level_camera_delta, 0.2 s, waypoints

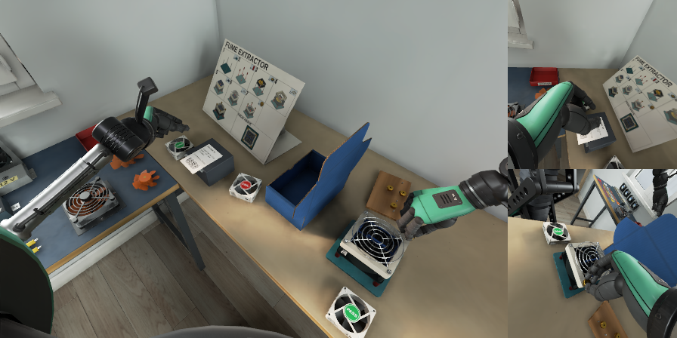R 365 526 265, 0 100 1, -100 0 1, 4, tips 15 37 124, 24 56 125, 7 55 124, -10 40 66, -22 39 59. L -189 404 507, 56 64 52, 68 0 -74, 8, tips 15 -31 124, 15 -63 125, 7 -44 74, -10 -40 66, -21 -39 60. Base. Head 15 48. Camera 650, 0 75 66, 100 0 0

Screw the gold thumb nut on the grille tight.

R500506498500550500501t500500500i500499500m500502501r500500500l500500500 L500500500500500500501t500501500i500501500m500500500r500500499l500500499 B500500500 E499500
